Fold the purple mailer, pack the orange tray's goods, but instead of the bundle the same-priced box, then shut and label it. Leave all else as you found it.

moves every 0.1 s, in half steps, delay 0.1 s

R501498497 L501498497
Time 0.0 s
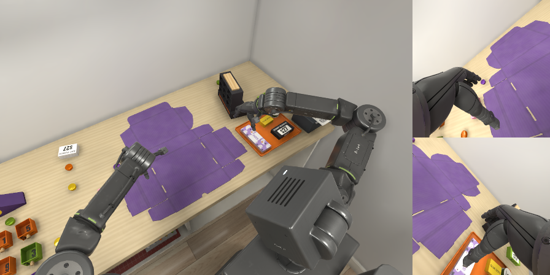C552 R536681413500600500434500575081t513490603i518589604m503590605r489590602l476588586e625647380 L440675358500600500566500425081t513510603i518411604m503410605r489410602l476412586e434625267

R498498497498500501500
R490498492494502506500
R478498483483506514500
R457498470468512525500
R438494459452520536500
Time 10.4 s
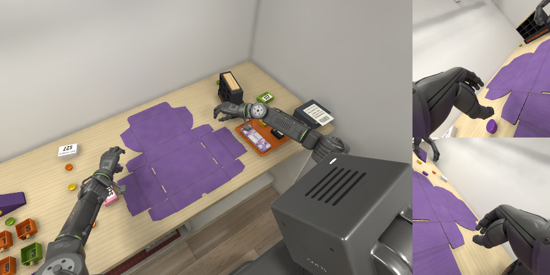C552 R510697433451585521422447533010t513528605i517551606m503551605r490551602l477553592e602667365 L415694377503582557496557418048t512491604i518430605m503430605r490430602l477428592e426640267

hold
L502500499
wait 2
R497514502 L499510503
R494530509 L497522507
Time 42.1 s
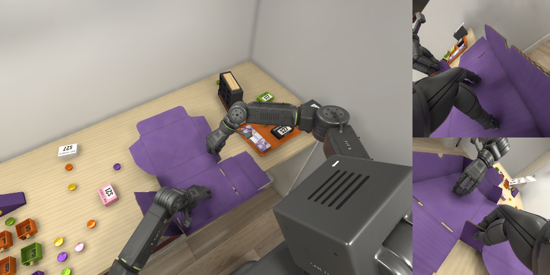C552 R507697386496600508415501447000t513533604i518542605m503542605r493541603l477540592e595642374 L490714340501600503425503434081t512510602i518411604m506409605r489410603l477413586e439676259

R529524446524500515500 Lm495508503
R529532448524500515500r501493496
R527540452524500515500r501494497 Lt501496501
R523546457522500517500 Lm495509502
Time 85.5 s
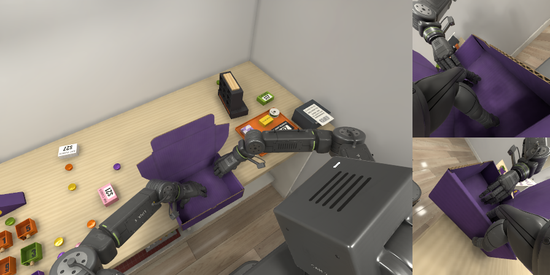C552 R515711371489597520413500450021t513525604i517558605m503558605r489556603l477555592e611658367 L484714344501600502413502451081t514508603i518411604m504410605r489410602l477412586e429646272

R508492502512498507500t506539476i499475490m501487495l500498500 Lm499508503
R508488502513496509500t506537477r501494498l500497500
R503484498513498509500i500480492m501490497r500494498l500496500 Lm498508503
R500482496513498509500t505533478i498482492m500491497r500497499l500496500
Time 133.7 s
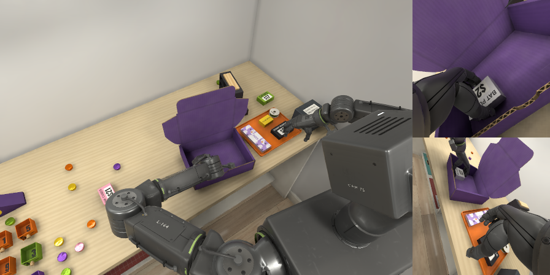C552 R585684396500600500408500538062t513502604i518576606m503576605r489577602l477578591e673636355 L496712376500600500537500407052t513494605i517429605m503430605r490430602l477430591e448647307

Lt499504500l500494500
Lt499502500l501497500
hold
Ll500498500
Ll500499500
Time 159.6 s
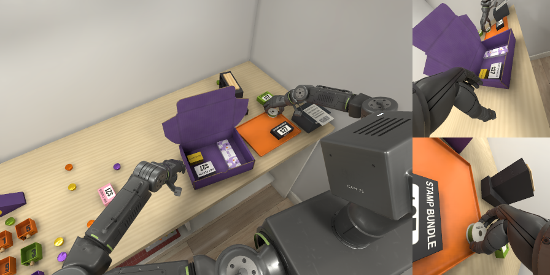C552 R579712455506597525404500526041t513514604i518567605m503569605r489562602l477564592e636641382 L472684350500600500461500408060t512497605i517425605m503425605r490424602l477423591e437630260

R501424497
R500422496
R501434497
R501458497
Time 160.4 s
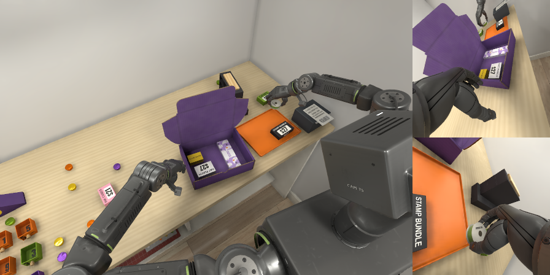C552 R579697456507597525404500526041t512514605i518567605m503568605r489562602l477563592e639634382 L472684351500600500461500408060t512497605i517425605m503425605r490424602l477423591e437630260

R495494482500506500500
R486492464500514500500e514466496 Le499502503
R475486431500528500500e521434489
R463482400500540500500e526432486
R451478367498550501500e531454482
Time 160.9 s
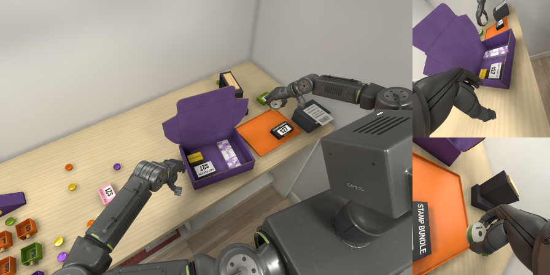C552 R578697452509597525405500532041t512514605i518567605m503568605r489562602l477563592e641629381 L472684351500600500461500408060t512497605i517425605m503425605r490424602l477423591e437630260

R442472350498558501500e525482487
R432470344499566503500
R421466346502572503500t502520496i500486498m500494500
R405470359502568503500e417492534
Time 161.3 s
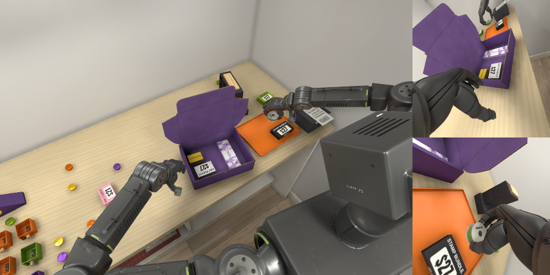C552 R570693430516597520418502558041t512514605i518567605m503568605r489562602l477563592e646623378 L472684350500600500461500408060t512497605i517425605m503425605r490424602l477423591e437631260

R386474373504560502500e374484545
R369482399501546502500e334458542
R354490420500534500500e304440528
R346496441500526500500e290432506
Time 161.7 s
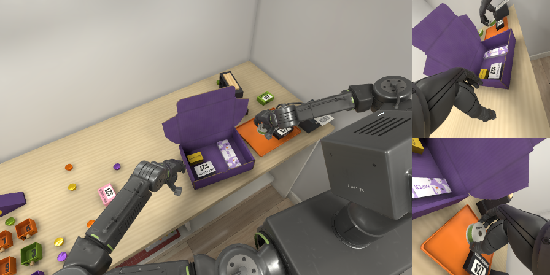C552 R554689409520597515442499582041t513514605i519567605m503568605r489562602l477563592e630621384 L472684351500600500461500408060t512497605i517425605m503425605r490424602l477423591e437630260

R343496455500522500500e294448486
R342498463500520500500e310480474
R341498466500518500500e325510464
R346508467500516500500e341540459
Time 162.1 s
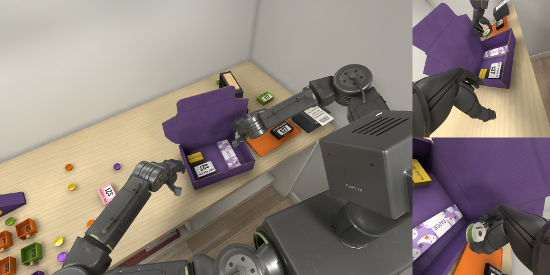C552 R529689402523597512454500589041t513514605i519567605m503568605r489562602l477563592e598612384 L472684350500600500461500408060t512497605i517425605m503425605r490424602l477423591e437631260

R355518469501516502500e361566456
R390548476e399598467
R433580484e440626481 Le499498503
R471598492e477630491
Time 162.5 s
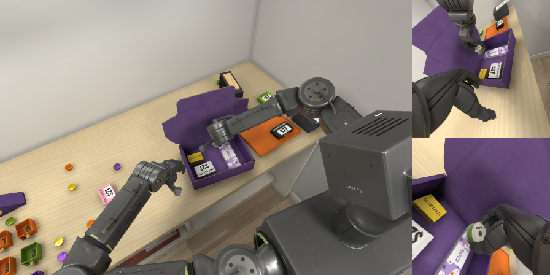C552 R506691397524596510462500592041t513514605i519567605m503568605r489562602l477563592e575620378 L472684350500600500461500408060t512497605i517425605m503425605r490424602l477423591e437631260

R496600498t503520496i498486498e494624494
R504584500e500598493 L504498500
R507568500t502517497i499488499e505578492
R504542500t500507499i500495500m500498500e503550493
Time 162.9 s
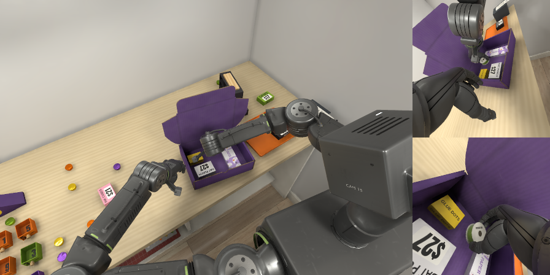C552 R501706396524597510463500593041t514514605i518567605m503568605r489562602l477563592e572639376 L472684351500600500461500408060t512497605i517425605m503425605r490424602l477423591e437630260

Rt499500500i501500500m500501500
Rt499499500i501501500m500501500r500501500l500501500
Rt499499500i500502500m500502500r500503500l500503500
Rt500498500i500502500m500503500r500504500l500504500
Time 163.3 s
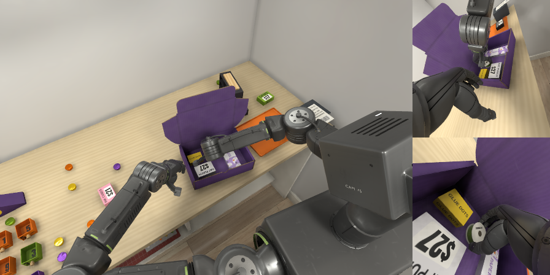C552 R501711396524597510463500593045t513512605i518569606m503569606r489562602l477563592e573645376 L472684350500600500461500408060t512497605i517425605m503425605r490424602l477423591e437630260

R504500500500502500500t500495500i500504500m500505500r500506500l500506500
Rt500492500i500506500m501505500r500511500l500510499
Rt500494500i500503500m501502500r500509500
R502498499
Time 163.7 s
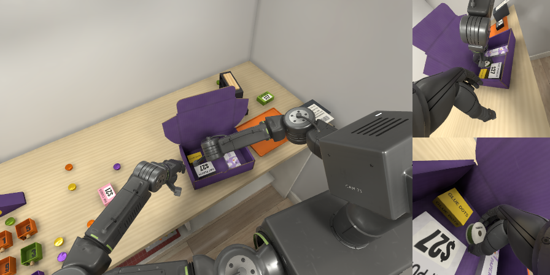C552 R502712396524597510463500593054t513507605i518573606m503574606r489569602l477571592e573645376 L472684350500600500461500408060t512497605i517425605m503425605r490424602l477423591e437630260

Ri499500500
hold
Rm500500499 L502498499i500502500m500502500r500501500l500501501
R502486499 L494492502506504501500t500496500i500505500m500505500r500505500l500505501
R503470498e500472504 L483486506514510500500i500505500
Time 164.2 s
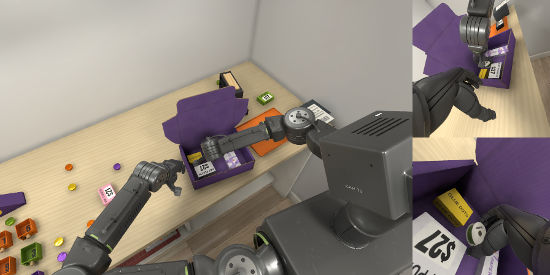C552 R502712396524597510463500593057t513504605i517575606m503573605r489575602l477576591e573645375 L472684350500600500461500408059t512497605i517426605m503426605r490425602l477424591e437630260

R504440500e501440509 L465472513527520502500i500505500m500505500r500505500l499505500
R504414500e499414510 L446460520540528500500t500497500r500504500
R512394500498496501500e508386512 L431448525553534502500t500497500e506506472
R527388497498494501500e521370510 L423442532560538502500t500501500i500496500m500496500r500496500l500497500
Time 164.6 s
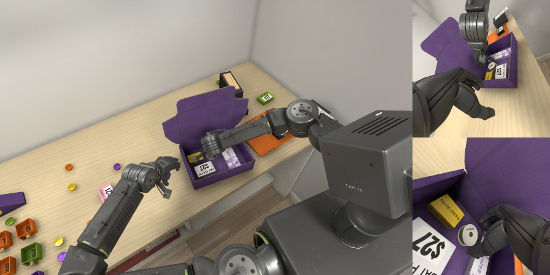C552 R502703396523597510463499593058t513504605i517574606m503574605r489575602l477576591e573638377 L466680353500599514451513414049t513493605i517431605m503431606r490431602l477430592e438630256

R565406499495482503500e560360519 L428440539562538501500t500504500i500494500m500493500r500493500l501495500
R610436498493472507500e610382532 L436442548559536496500
R646464499489462509500e661412540 L454444558543526478500
R664480497487458509500e694460540 L468448565520516457500l500498499
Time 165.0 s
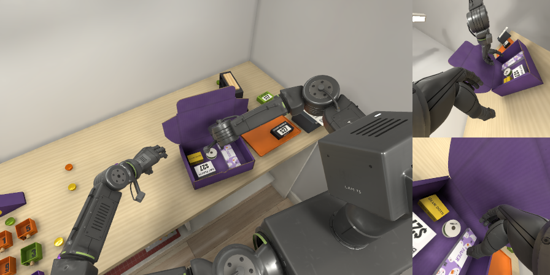C552 R511689396520597511454499589058t513504605i517574606m503574605r489575602l477576591e581618380 L455671360508590544436538433057t512495605i517426605m503425606r490425602l477425592e438631253

R671486497487454509500e713482525 L484452572501510438500
R670488496487454509500e721496504 L493456575490508428500e496528605
R670488496488452510500e725500480 L503458579486508426500e497550611
R669488494488454510500 L510462579485508424500e510574612
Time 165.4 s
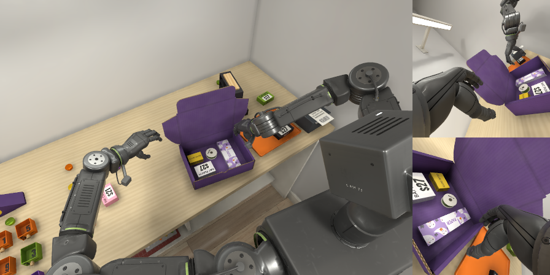C552 R537687396512599509434502575058t513504605i517574606m503574605r489575602l477576591e612612385 L452663372538581544447558438059t513496605i517426605m503425606r490425602l477424591e437632266

R669488494488454510500e726536430 L516464580484508423500e520582613
R668490495488454510500e718558406 L516466580484506423500e530584614
R659490496489456512500e694572391 L517468579483506425500e539578613
R645490497490460511500 L518470576483506428500e545566609
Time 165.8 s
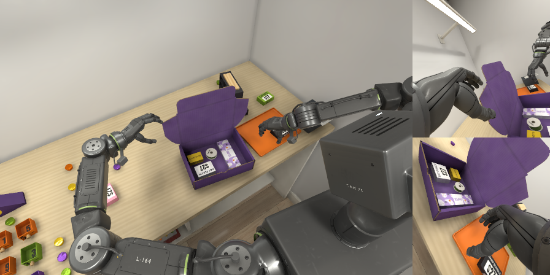C552 R563685396505600504417502556058t513504605i517574606m503574605r489575602l477576591e648616376 L455657384570562535471570434059t513496605i517426605m503425606r490425602l477423591e439643283

R618492499494468509500 L516476563486506440500e545552592
R589494498494476506500 L512482549489504453500e540540574
R554496499498484504500 L508488531493502471500
L504494514496502483500
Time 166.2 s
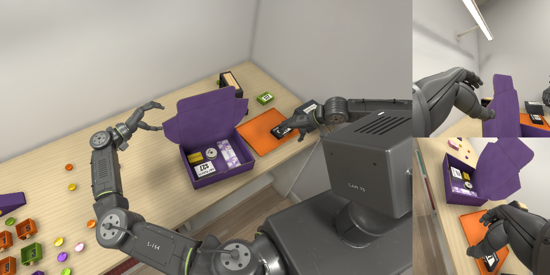C552 R581684396500600501409499541058t513504605i517574606m503574605r489575602l477576591e669624360 L458652394587539529491571430059t513496605i517426605m503425606r490425602l477423591e445652298

hold
L502498499
hold
hold
L518498505t500499500i500501500m500501500r500501500l500500501
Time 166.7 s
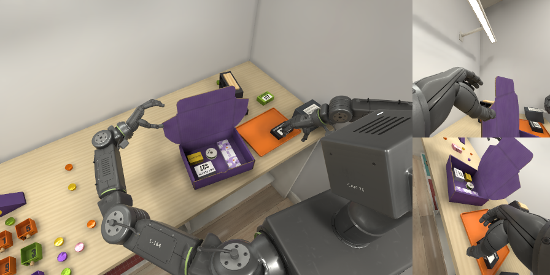C552 R583684396499600501408499539058t513504605i517574606m503574605r489575602l477576591e672626357 L458651395589535528494570429059t513496605i517426605m503425606r490425602l477423591e447654301

L535498511501500502500t500494500i500503500m500502500e509520506
L559498522t500499500i501500500m500501500e516530511
L577498527502500503500t500501500e524542515
L588498534i500498500e530542521
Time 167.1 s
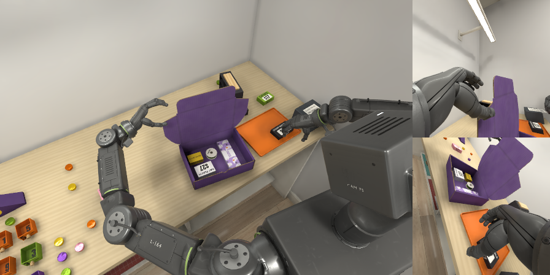C552 R583684396499600501408499539058t513504605i517574606m503574605r489575602l477576591e672626357 L462652397589536528494570429054t513493605i517427605m503426606r490425602l477423591e448656301

L588498534508498505500t500499500i500503500m500503500r500503500l500504501e535546525
L570498524522496512500t500495500m500501500r500504500e538548523
L545496511540494522500t501480498i500511500m500505499e535546518
R501498497 L523496499557494530500t500498500i500502500m500502500e530538509
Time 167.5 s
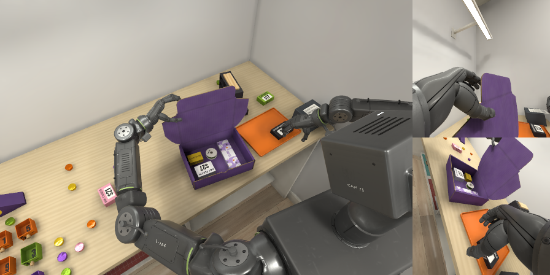C552 R583684396499600501408499539058t513504605i517574606m503574605r489575602l477576591e672626357 L475652403588537529492573432053t513493605i518428605m503428606r490428602l477427592e453663305

L511498491568492535500t500499500i500502500m500502500
L508500486574488538500t500505500i500498500
L509504480576486537500t500503500i500498500
L509508477578482533500t498504500i500497500m500499500
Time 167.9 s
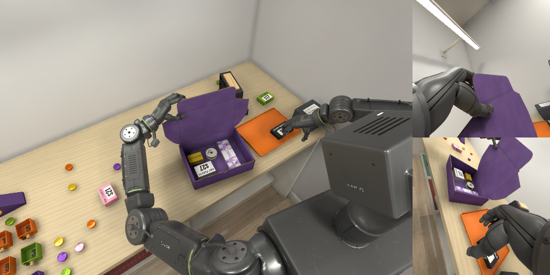C552 R583684396499600501408499539058t513504605i517574606m503574605r489575602l477576591e672626357 L478651403580540546480589458044t514487605i518432605m503430605r490429602l477427592e457669305

L511512476579482530500t496503500i501500500m500501500r500501500l500502500
L512518478580482529500t493503500
L510524479580482532500t492500500i501500500m500503500r500503500e538544497
L509528480581484534500t492493499i501504500r500506500l499504500e535534504
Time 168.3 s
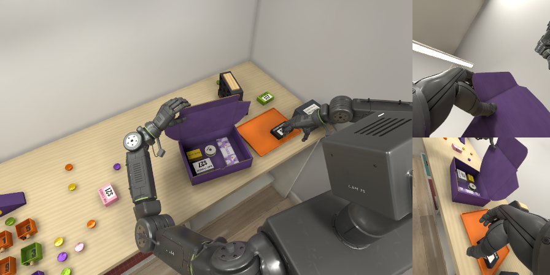C552 R583684395499600501408499539058t513504605i517574606m503574605r489575602l477576591e672626357 L479652400568529567466594494047t520489605i517429605m503431605r490430602l477429592e462677303

L507530481580486537500t494477495i500512499m500505499r500505500
L506532484576488542500t497463487i500521497m500509498
L505532490568490544500t499461482i500523495m500510497
L504530495552490540500t499477489i501516497
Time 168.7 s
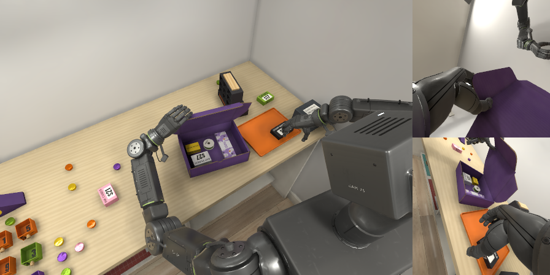C552 R583684396499600501408499539058t513504605i517574606m503574605r489575602l477576591e672626357 L480656398558509581448581528021t518470601i516438604m503436604r490435602l477433592e467682303

L503522498538492533500t497489496i501514497m500509499r500506500l500506500
L503514498521494522500t494501503i501511498m500506500r500511500l500511500
L503510501509496511500t496504504i501507499m500502501r500507500l500507500
L502502503496500498500t499501500i500503499m500497500r500497500l500497500
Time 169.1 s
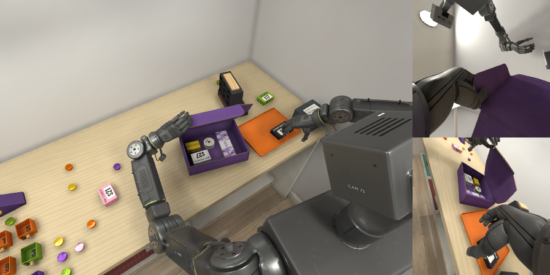C552 R583684395499600501408499539058t513504605i517574606m503574605r489575602l477576591e672626357 L480659397553499585433561542000t519456597i516443604m503447603r490441602l477439592e468682305

L500496504484504486500t501497497i500502499m500497499
L500486504468508473500t501497497i500502499m500498499r500494500l500494500e493496497
Rt500502500m500497501r500497500l500495501 L500476504455512462500t501499498i501501500m500498500r500496500l500496500
R496496500506494501500t500507500i500494500m500495501r500495500l500493501 L499470503439510456500t500501500i501500500m500497501r500496500l500496500
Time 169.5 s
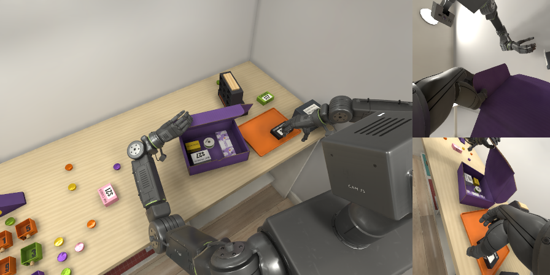C552 R583684396499600501408499539058t513504605i517574606m503574605r489575602l477576591e672626357 L480659397554501584436566540001t519457596i515441604m503445602r490438602l477436592e468683304

R489492505515488505500t500509500i500491500r500495500 L498468504427510456500t499504501i501499500m500496501l500496500
R479488511530476509500t500504500m500495500r500495500l500496500 L493470504420508456500t497516505i501492501m500491502r500492500l500494500
R469484518542466514500t500503500m500496500r500496500 L485474502421506458500t494532507i501483501m500485502r500488500l500488498e457476473
R460482523552458519500t500504499i500498499m500497499r500497500 L455480489436504467500t495529506i502480500
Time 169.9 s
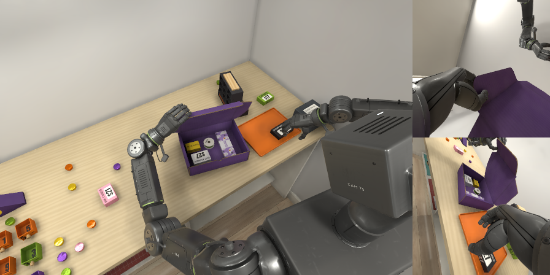C552 R582683397497600507406495533044t513511605i517567606m503569606r489569602l477569592e672626357 L480655399560518578456588514011t519463598i516439604m503440603r490433603l476430592e465681302

R456480528558452520500t501516497i500492498m500495498 L425486475458502479500t496510502i502493500m500501500r500504500l500501500
R453480530562450522500t500501500i500499500m500499500 L405496463481500493500t498501500i502500500m500505500l500503501
R453480530563450521500i500502501 L409506461499500510500t499498500i501505500r500508500l500504501
R454480532563450524500t499493501i500504501e486514519 L432516465519500533500t499501501i500506501r500504499l500504500
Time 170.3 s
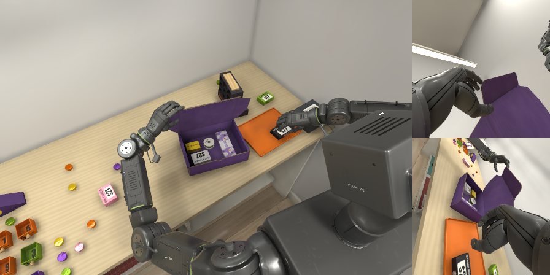C552 R575680402482593533402480506030t513520603i517561605m504564604r489566602l477568592e671627358 L471653396565530570468594489045t514486604i518424605m503433605r490430603l476425592e458677297

R455482533564450523500e486534519 L456522471536498553500i499507501l500506500e488482503
R457482537563450521500 L473528477546498565500i499507500r500501500l500505500e487480501
R457484537563452521500 L482532479552498571500i499505500e487484499
R457482537564452523500 L484534479553500573500e481478489
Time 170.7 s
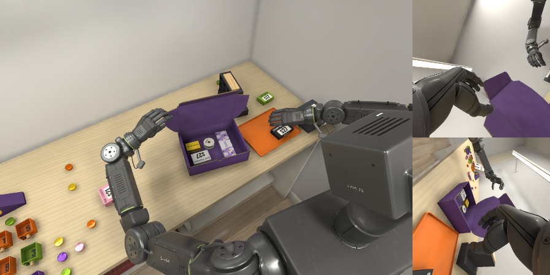C552 R566677408460575553409472471039t513514604i517565606m503565605r489566602l477568592e669630361 L461656391557533575448586502041t513487605i518432606m503434605r490434602l477431592e456674296

R454480536564450526500e467604516 L484536479554500574500e475474480
R454478536564448526500e456614516 L484538479557498575500e473476472
R455480538564448526500e441622519 L486538478557498575500e479484471
R458482539563452524500e429616519 L486538478553498573500e479484466
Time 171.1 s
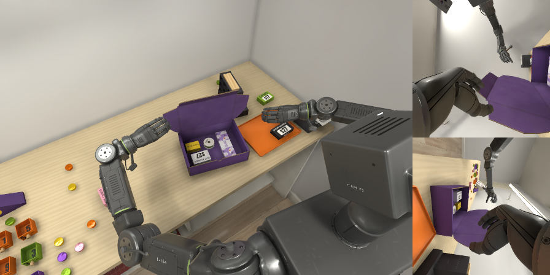C552 R558674414437550560424478439039t513513604i517565606m503565605r489566602l477568592e664644364 L458662389544529585420555522040t513487605i517434606m503434605r490434602l477432592e452671294

R460486537559456522500e419606521 L487536480550500568500e483488466
R466488531550464518500e420584520 L488530484541500557500
R475492523537472514500e430564516 L491522487532500543500
R485494514e452540510 L495512492520500528500
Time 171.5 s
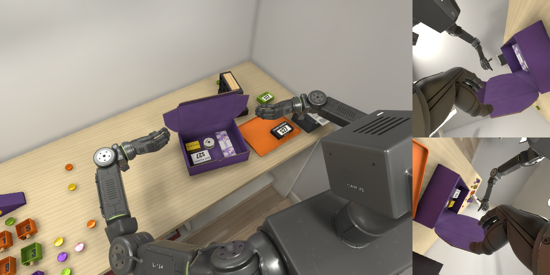C552 R551670420418523552445493417039t513513604i517565606m503565605r489566602l477568592e653661367 L456668386534518592406514531040t513487605i517434606m503434605r490434602l477432592e449669288

R493496504512492504500e473520506 L498504494
hold
hold
R502498499500500500500
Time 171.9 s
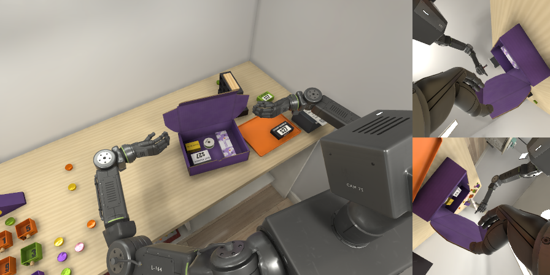C552 R549669422413514548452500412039t513513604i517565606m503565605r489566602l477568592e648666368 L455669386532514594405500532040t513487605i517434606m503434605r490434602l477432592e449669286

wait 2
Re493510500
R501498497e482528495
Re471544488
Re460556483
